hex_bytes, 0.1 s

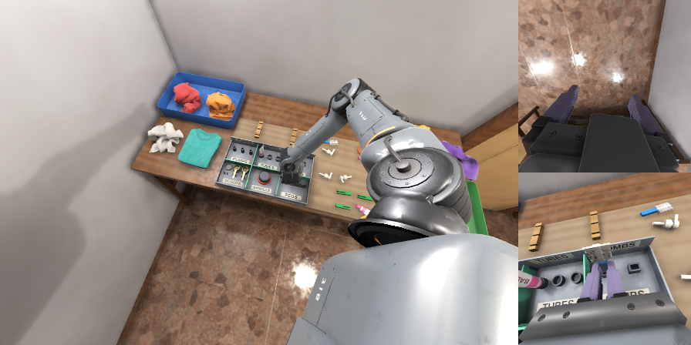R 167 852 478, 18 66 73, 97 0 -24, 14. L -316 752 -343, 0 100 0, -87 0 49, 94. Base. Camera 931, 0 90 43, 100 0 0

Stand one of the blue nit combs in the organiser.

7E17FA81F800800800E9F800800800800800800000800800800
